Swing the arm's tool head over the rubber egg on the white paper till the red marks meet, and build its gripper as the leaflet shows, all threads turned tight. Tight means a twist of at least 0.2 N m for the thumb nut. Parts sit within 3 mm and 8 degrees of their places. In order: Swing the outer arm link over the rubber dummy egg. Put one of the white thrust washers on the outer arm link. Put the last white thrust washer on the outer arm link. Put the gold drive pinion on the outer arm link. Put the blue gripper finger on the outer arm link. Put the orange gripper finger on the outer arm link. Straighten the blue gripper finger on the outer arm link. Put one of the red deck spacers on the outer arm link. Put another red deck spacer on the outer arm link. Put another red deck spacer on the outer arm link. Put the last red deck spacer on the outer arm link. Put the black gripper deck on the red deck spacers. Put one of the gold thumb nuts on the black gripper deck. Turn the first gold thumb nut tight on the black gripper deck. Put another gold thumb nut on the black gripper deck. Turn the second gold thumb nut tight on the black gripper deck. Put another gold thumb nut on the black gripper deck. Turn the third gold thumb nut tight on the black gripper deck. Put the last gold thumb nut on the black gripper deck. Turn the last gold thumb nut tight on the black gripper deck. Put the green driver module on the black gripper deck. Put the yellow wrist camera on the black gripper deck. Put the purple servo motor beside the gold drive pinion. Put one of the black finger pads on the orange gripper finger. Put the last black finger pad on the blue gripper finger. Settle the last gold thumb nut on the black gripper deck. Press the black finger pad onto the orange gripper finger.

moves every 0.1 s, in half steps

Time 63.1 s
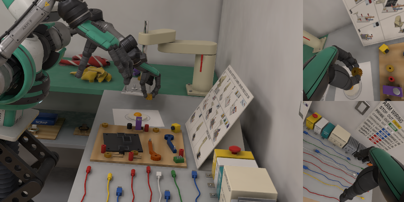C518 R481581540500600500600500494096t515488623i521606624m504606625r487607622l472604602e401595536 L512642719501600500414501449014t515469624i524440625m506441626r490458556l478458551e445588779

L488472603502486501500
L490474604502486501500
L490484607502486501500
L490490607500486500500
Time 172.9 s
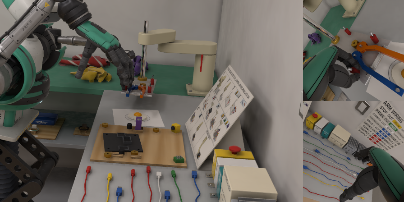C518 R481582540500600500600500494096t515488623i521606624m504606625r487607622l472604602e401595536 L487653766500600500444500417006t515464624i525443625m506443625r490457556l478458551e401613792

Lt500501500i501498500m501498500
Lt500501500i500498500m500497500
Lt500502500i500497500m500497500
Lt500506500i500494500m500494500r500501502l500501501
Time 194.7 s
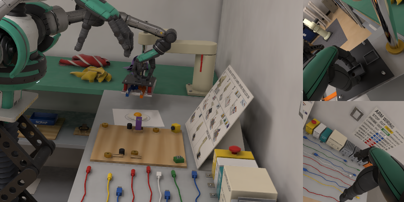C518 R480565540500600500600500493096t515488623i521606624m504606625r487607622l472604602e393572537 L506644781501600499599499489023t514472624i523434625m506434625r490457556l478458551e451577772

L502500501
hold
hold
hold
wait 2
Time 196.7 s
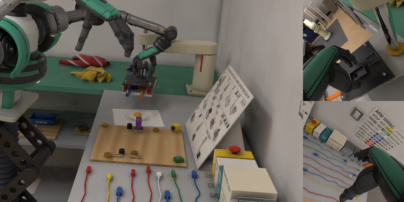C518 R480565540500600500600500493096t515488623i521606624m504606625r487607622l472604602e393572537 L506640781501600499599499489039t515480624i524426625m506426625r490461564l479460558e451576772

L501442490e497468495
L503454479500506500500r500499501e502462489
L507476464500516500500r500499501e506472487
L511498444500526500500r500499501e509486487
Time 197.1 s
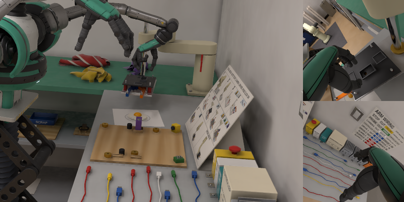C518 R480565540500600500600500493096t515488623i521606624m504606625r487607622l472604602e393572537 L507632776501600499598499482039t515480624i524426625m506426625r490460565l479460559e451570770

L514510425500532500500e514494483
L515516415500536500500e522496477
L517516412500536500500
L516516411500536500500
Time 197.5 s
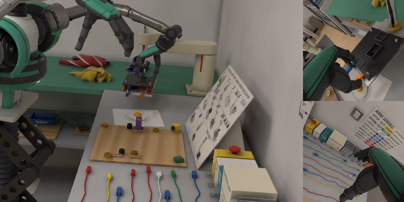C518 R480564540500600500600500493096t515488623i521606624m504606625r487607622l472604602e393571537 L511636758501600500590499457039t515480624i524426625m506426625r490460566l479460559e454568766

L515520412499536502500
L516524414497536500500
L516528414500536500500
L516530411500536500500
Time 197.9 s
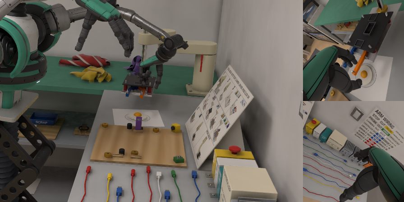C518 R480565540500600500600500493096t515488623i521606624m504606625r487607622l472604602e393572537 L514641739500600500576500435039t515480624i524426625m506426625r490460566l479460559e461568757

L516534408500536500500e533506444
L517538407498536499500e531506439
L517542407498536499500
L517544407498534499500
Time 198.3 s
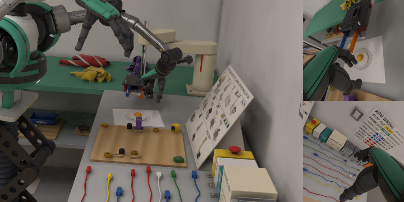C518 R480565540500600500600500493096t515488623i521606624m504606625r487607622l472604602e393571537 L518650719500600500556500417039t515480624i524426625m506426625r490460566l479460559e468571744

L517544407498534499500
L515542415500534500500
L514542425500532500500
L510540445498524499500
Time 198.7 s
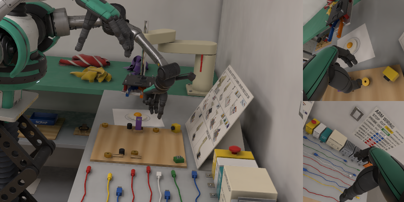C518 R480565540500600500600500493096t515488623i521606624m504606625r487607622l472604602e393572537 L521659702499600500535500406039t515480624i524426625m506426625r490460566l479460559e473577730

L505536470
L502524489
hold
L500502500
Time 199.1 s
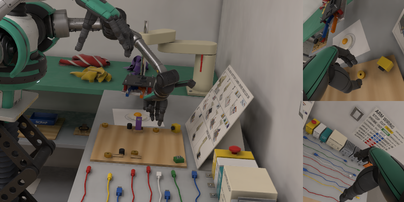C518 R480565540500600500600500493096t515488623i521606624m504606625r487607622l472604602e393572537 L522663699500600499533499405039t515480624i524426625m506426625r490460566l479460559e474580726

hold
hold
L500508500
L498524499501500498500
L498534499
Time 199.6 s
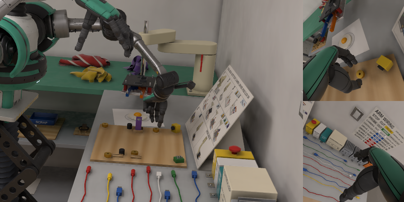C518 R480565540500600500600500493096t515488623i521606624m504606625r487607622l472604602e393572537 L522666699500600500533500405039t515480624i524426625m506426625r490460566l479460559e474581725

L500534497e501530498
L500524497
hold
hold
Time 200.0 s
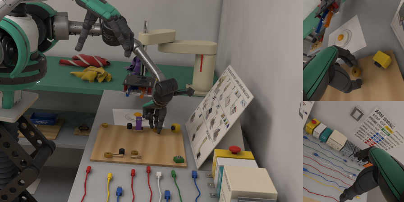C518 R480565540500600500600500493096t515488623i521606624m504606625r487607622l472604602e393572537 L522671699501600500533500405039t515480624i524426625m506426625r490460566l479460559e474586725

Lt500497500i500503500m500504500
Lt500495500i500505500m500505500
Li500505500m500505500
Lt500496500i500505500m500505500
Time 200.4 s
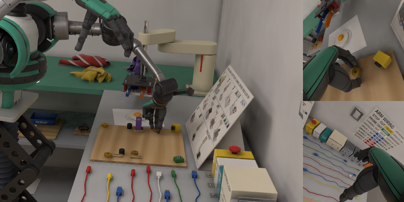C518 R480565540500600500600500493096t515488623i521606624m504606625r487607622l472604602e393572537 L522671699501600500533500405031t515476624i524430625m506430625r490460566l479460559e474586725

Lt500496500i500505500m500505500
Lt500496500i500505500m500505500
Lt500496500i500505500m500505500
Lt500496500i500505500m500505500
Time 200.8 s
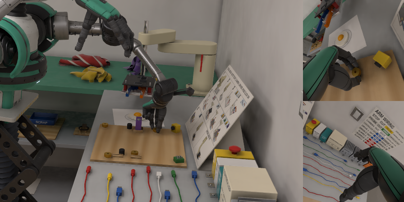C518 R480565540500600500600500493096t515488623i521606624m504606625r487607622l472604602e393572537 L522671699501600500533500405021t515472624i524436625m506436626r490460566l479460559e474586725

Lt500496500i500505500m500505500
Lt500497499i500502499m500502499
Lt501492498i499503499m500503498r500500499l500500499
Lt501487496i499505498m500505497r500500497l500500497
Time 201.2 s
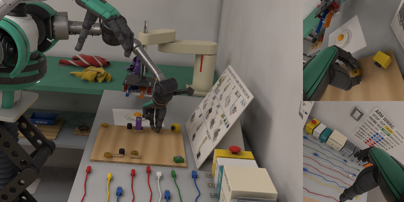C518 R480565540500600500600500493096t515488623i521606624m504606625r487607622l472604602e393572537 L522671699501600500533500405018t515471624i524438626m506438625r490460565l478460559e474586725

Lt501487496l501500497
Lt501487497i499507498m500507498r500500497
Lr500500497l501499498
Lt501488497l500500498
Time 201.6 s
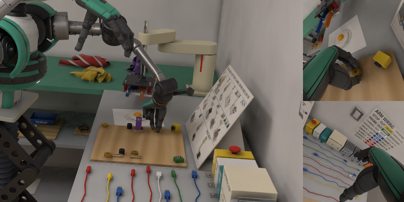C518 R480565540500600500600500493096t515488623i521606624m504606625r487607622l472604602e393572537 L522671699501600500533500405017t515470624i524438625m506438626r490460561l479460555e474586725

Lt501487496r500500497l500500498
L500494503m500506497r500500497l500500498
L499476507
L500456518500496500500r500499498l500499498
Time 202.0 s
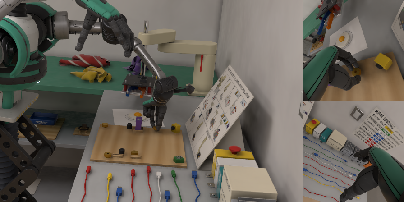C518 R480565540500600500600500493096t515488623i521606624m504606625r487607622l472604602e393572537 L522668699501600500533500405017t515470624i524438625m506438625r491460558l479460553e474584726

L498446546500486500500
L497444571500478500500
L497444587500474500500r499499499l500499499
L496444591499474502500
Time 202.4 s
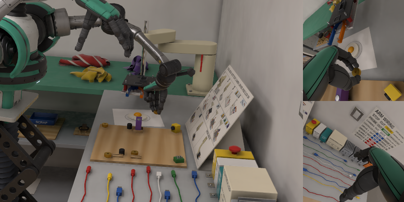C518 R480565540500600500600500493096t515488623i521606624m504606625r487607622l472604602e393572537 L521656715501600500547499412017t515470624i524438625m506438625r490459557l478459552e471578737

L494444593500474503500
L496444591502472501500i499507498r500499499
L496446594500472500500
L496450597500472500500
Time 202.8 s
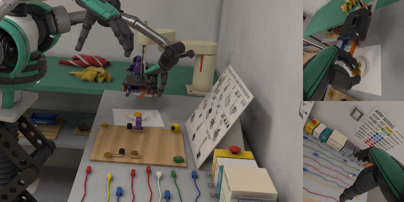C518 R480565540500600500600500493096t515488623i521606624m504606625r487607622l472604602e393572537 L520644734501600499564499423017t515470624i524438625m506438625r490458556l478458551e466573751

L496458600502470501500
L495464601502470501500
L495468604501470498500e479492534
L495474604501472498500
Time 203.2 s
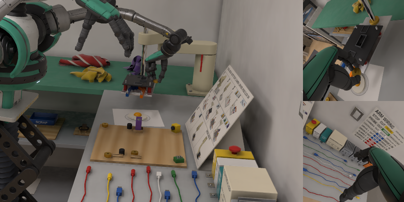C518 R480565540500600500600500493096t515488623i521606624m504606625r487607622l472604602e393572537 L519637756501600500579499439017t515470624i524438625m506438625r490458556l478458551e460571760

L495482607500472500500
L494492608502470501500
L494496608502470501500
L497498605501472498500
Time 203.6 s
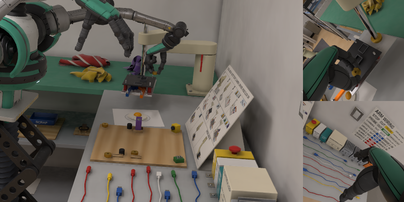C518 R480565540500600500600500493096t515488623i521606624m504606625r487607622l472604602e393572537 L518635779501600499590499457017t515470624i524438625m506438625r490458556l478458551e458573764

L496500600501472498500
L495504588503474500500
L496514560502484501500
L500522531503494500500
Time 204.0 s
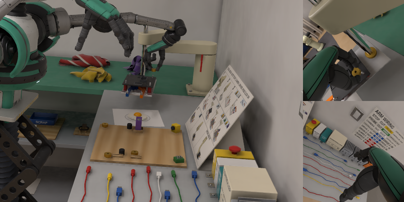C518 R480565540500600500600500493096t515488623i521606624m504606625r487607622l472604602e393572537 L516637795501600499596499472017t515470624i524438625m506438625r490458556l478458551e461580760

L502516510501498498500
L502506501
hold
hold
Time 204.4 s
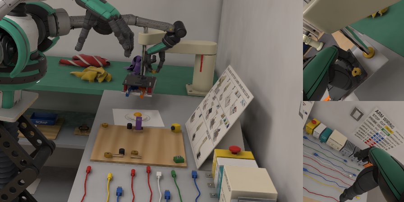C518 R480565540500600500600500493096t515488623i521606624m504606625r487607622l472604602e393572537 L517639796501600500596499472017t515470624i524438625m506438625r490458556l478458551e462582759

L498502499503500500500
L497504497
L497504497
hold
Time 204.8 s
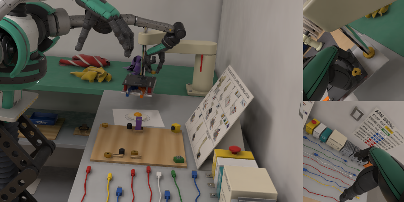C518 R480565540500600500600500493096t515488623i521606624m504606625r487607622l472604602e393572537 L516639795501600501596499472017t515470624i524438625m506438625r490458556l478458551e461581761

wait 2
L499500502
L499500502497498500500
L499502502
L500504500
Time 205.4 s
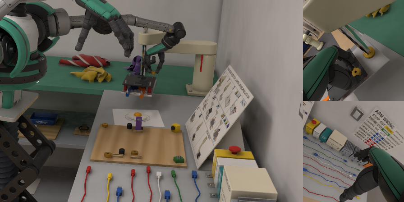C518 R480565540500600500600500493096t515488623i521606624m504606625r487607622l472604602e393572537 L516640796501600500596499473017t515470624i524438625m506438625r490458556l478458551e462582760

L500506500
L500508500
L499508502
L499508502
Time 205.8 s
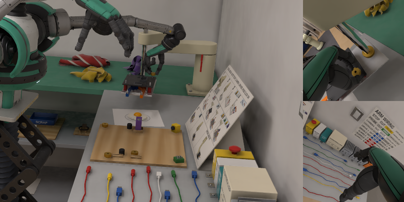C518 R480565540500600500600500493096t515488623i521606624m504606625r487607622l472604602e393572537 L516641796501600500596499473017t515470624i524438625m506438625r490458556l478458551e462583760

L500508500
L500506500
L500504500
hold
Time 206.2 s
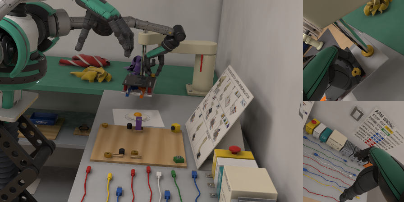C518 R480565540500600500600500493096t515488623i521606624m504606625r487607622l472604602e393572537 L516643796501600500596499473017t515470624i524438625m506438625r490458556l478458551e462584760

L499502502
hold
hold
L500500503500524500500
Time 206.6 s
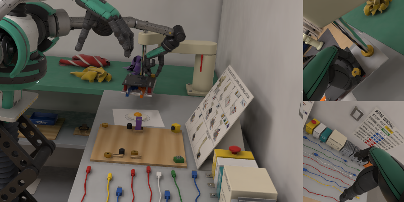C518 R480565540500600500600500493096t515488623i521606624m504606625r487607622l472604602e393572537 L516643795501600500596499472017t515470624i524438625m506438625r490458556l478458551e462584760

L499500502500548500500
L499500502500566500500
L499500502500574500500
L499500502500578500500t502487497i498507498m500505499r500499499e439486559
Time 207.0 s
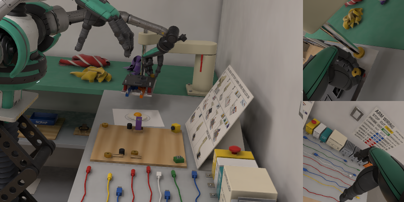C518 R480565540500600500600500493096t515488623i521606624m504606625r487607622l472604602e393572537 L516643796501600500571499430017t515471624i524438625m506439625r490458556l478458551e453576770

L500500500500580500500
L500500500500580500500e439510553
L500500500500578500500
L500502500500578497500e430522548
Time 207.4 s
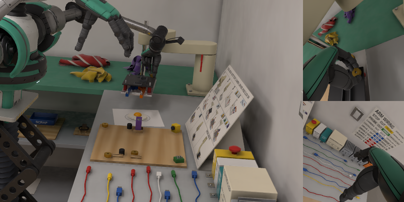C518 R480565540500600500600500493096t515488623i521606624m504606625r487607622l472604602e393572537 L516643796501600500521500402017t517471625i523438626m506439626r490457556l478458551e440577781

L502500501500576497500
L500500500500570500500
L500500500500558500500t499490497i500506498m500503498
L500500500500534500500t500497499i500502499m500501499
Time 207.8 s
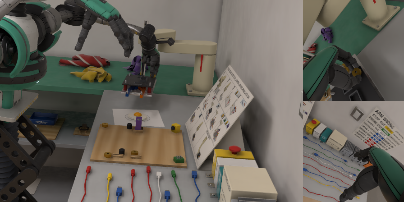C518 R480565540500600500600500493096t515488623i521606624m504606625r487607622l472604602e393572537 L516643796501600500474500403017t517471625i524438626m506439625r490457556l478458551e426582788

Lt500501500i500499500m500499500
Lt500501500m500499500
Lt500502500i499498500m500498500
Lt500502500i499497500m500497500
Lt500505500i500494500m500492500r500501501l500501501
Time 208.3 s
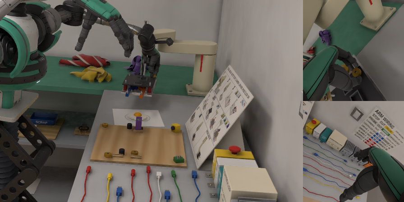C518 R480565540500600500600500493096t515488623i521606624m504606625r487607622l472604602e393572537 L516643796501600500472500404022t517473625i523435626m506437625r490457556l478458551e425583789

Lt499505500i500494500m500492500r500501502l500500503
Lt499503500i501496500r500502506l501502505
Lt499501500m500498500r500501504l500501503
L500500500500496500500r500503504l501503504
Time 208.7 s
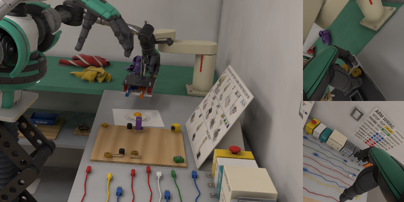C518 R480565540500600500600500493096t515488623i521606624m504606625r487607622l472604602e393572537 L516643796501600500473500404033t516478625i524430626m506429625r490459560l478460555e425582789

L500500500500472500500r500502503
L500500500500444500500r500502503l501501503
L502500501500422500500t499499500r500500502
L502500501500410500500r500500502
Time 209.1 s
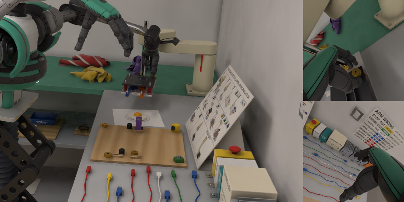C518 R480565540500600500600500493096t515488623i521606624m504606625r487607622l472604602e393572537 L516643796501600500508500400033t516477625i524430626m506429625r490461564l479462558e434580785

L500500500500404500500r500499501l500499501
L500498500499404502500r500499501
L500498500499404502500r500499501
L500498500500406500500
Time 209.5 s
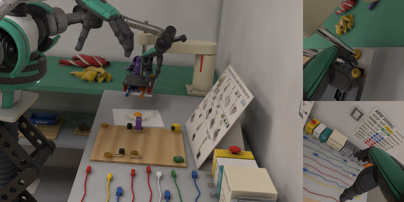C518 R480565540500600500600500493096t515488623i521606624m504606625r487607622l472604602e393572537 L516643796501600500571499429032t515477625i524430626m506429625r490460565l479461559e450581774

L500500497500416500500
L500500500500430500500
L499500502500458500500
hold
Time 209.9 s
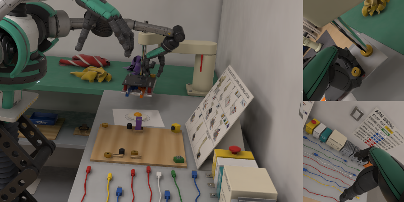C518 R480565540500600500600500493096t515488623i521606624m504606625r487607622l472604602e393572537 L516643795501600500596499472032t515477625i524430626m506429625r490460566l479461559e461586762

hold
hold
hold
hold
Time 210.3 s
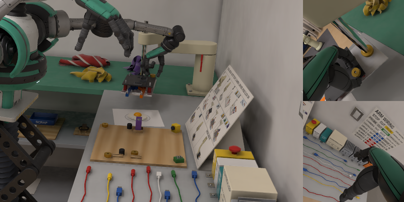C518 R480565540500600500600500493096t515488623i521606624m504606625r487607622l472604602e393572537 L516643796501600500596499472032t515477625i524430626m506429625r490460566l479461559e461586762

L502498501
hold
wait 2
Lt500494500i500506500m500505500
L500500503
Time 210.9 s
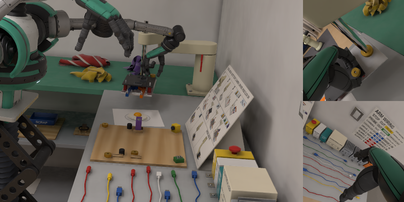C518 R480565540500600500600500493096t515488623i521606624m504606625r487607622l472604602e393572537 L516643796501600500596499472030t515476625i524431626m506430625r490460566l479461559e461586762

Lt500494500i500506500m500505500
Lt500498500i500502500
Lt501493498i499504499m500503499
L500498500500504500500t501486496i499507498m500506498r500500497l500500497
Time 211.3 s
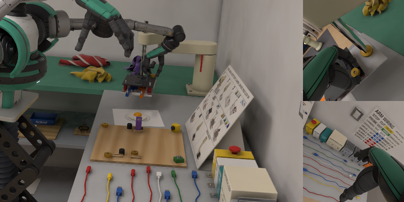C518 R480565540500600500600500493096t515488623i521606624m504606625r487607622l472604602e393572537 L516643796501600500596499472020t515471625i524437626m506434626r490460566l479461559e461586761

L500498500500528500500t501488496i499506498l501500497
L497498500500554500500t501488497m500507498
L497498500500576500500i499505499m500507497r500500497l501499498
L497498500500590500500t499487496m500507497l500500498
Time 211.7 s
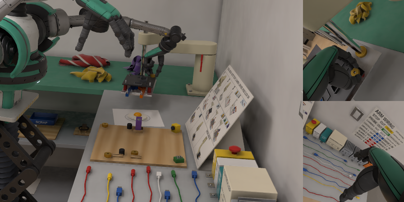C518 R481565540500600500600500493096t515488623i521606624m504606625r487607622l472604602e393572537 L516643796501600500581499441016t517469624i523440625m506436625r491460562l479460556e453582770

L497498500500596500500r500500497l500500498e429480561
L497498500500596500500m500505498r500500497l500500498
L496498499500596500500t497489497i500503499m500504499l500499498
L497498500500594500500t496491497i500502499r499499498l500499498
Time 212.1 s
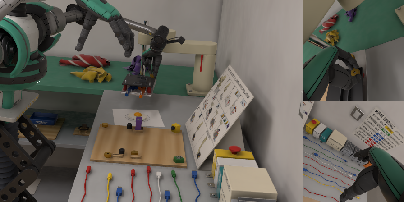C518 R481565540500600500600500493096t515488623i521606624m504606625r487607622l472604602e393572537 L517643796501600499524499403015t518469624i523440625m506436625r491460559l479460554e438580782

L497498500502584501500t496492498m500503499r499499498l500499498
L496498502503570500500t497494498i500501499m500503499
L496498502501544498500t499498500i500501500m500501500r501500500l500500501
L497498503498518499500t501500500i500500501m500499500r501501501
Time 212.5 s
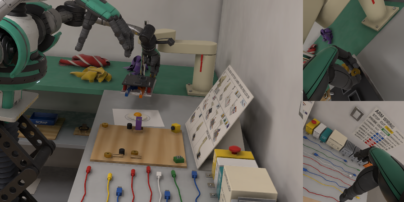C518 R480565540500600500600500493096t515488623i521606624m504606625r487607622l472604602e393572537 L516643796501600500474500403017t517469624i524439625m507436625r490459557l478459552e426583788

Lt500501500i500499500
L500496503500492500500t500502500i500498500m500498500
L499496502500468500500t499502500i500497500m500497500
L499498502500444500500t499505500i500493500m500494500r500500502l500501501e552480479
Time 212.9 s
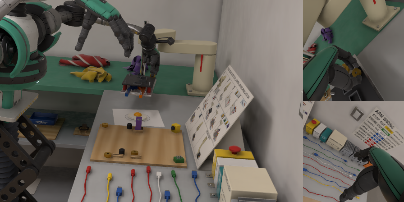C518 R480565540500600500600500493096t515488623i521606624m504606625r487607622l472604602e393572537 L516643796501600499482500402021t518472625i524437625m507434625r491460558l478459553e427583788

L502500501500422500500t498505500i500493500m500496500l500500502
L502500501500410500500r499499505l500500502
L500500500499406502500t498502500r499500504l500500502
L502498501499404502500i500499500
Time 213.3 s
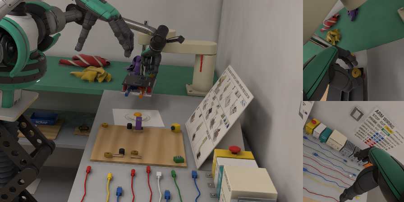C518 R480565540500600500600500493096t515488623i521606624m504606625r487607622l472604602e393572537 L516643796502600500542499409031t516477625i524430625m507430625r490460562l478460556e442580780

L502498501499404502500r500500502l500500502
L500500500499406502500t499496500i500502500m500503500r500500503l501501504
L498500499500416500500t500494500i500505500m500505500l501501503
L500500500502432501500t500494500m500505500
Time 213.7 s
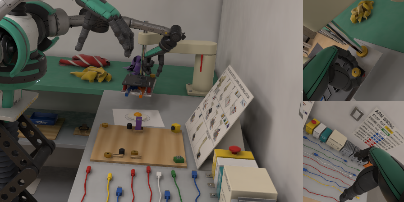C518 R480565540500600500600500493096t515488623i521606624m504606625r487607622l472604602e393572537 L516643796502600499590498456027t515474625i524432625m507432625r490460566l479461559e457584767

L499500502502460501500t500495500i500505500m500505500
L499502502500486500500t500497499i500501500m500501499
Lt501490497i499504499m499505498r500499498l500500499
L500500503500504500500t502485495i499506498m499507497r500500497l500500497
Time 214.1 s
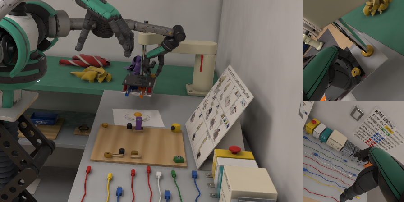C518 R480565540500600500600500493096t515488623i521606624m504606625r487607622l472604602e393571537 L516643796501600500596499473019t515470624i524436625m506435625r490460566l479461559e461586761

L502500501500528500500t501485495l501500497
L500500500500556500500t501484495i499505498m500508497r500500497
L497500500501578498500i499506498m500509497r500500497l501499498e441460568
L497500503501588498500t501484495i499507498l500500498
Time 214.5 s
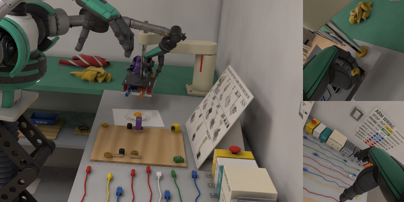C518 R480565540500600500600500493096t515488623i521606624m504606625r487607622l472604602e393571537 L516643796501600500581499441015t516467623i523438624m506436625r490460562l479461556e454581770

L496500502500594500500t501483494i499507498m500510496r500500497l500500498
L499500502500596500500m500509497l500500498
L499502502500596500500t500484494m500508497r500499497l500499498
L499502502500594500500t499485495i500505498m500507497l500499498
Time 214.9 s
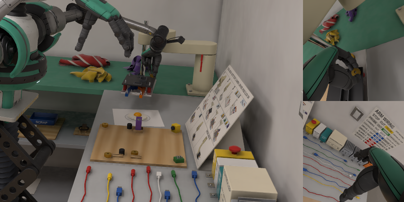C518 R480565540500600500600500493096t515488623i521606624m504606625r487607622l472604602e393571537 L516643796501600499524499403015t517468624i523439624m506437625r490460559l479460553e438579782

L499500502502584501500i500505499r500499498l500499498
L500500503503570500500t499489497i500503499m500505498
L500500503501544498500t500496499i499501500m500502500r500500501l500500501
L499500504500518500500t500501500i499499500m500499500
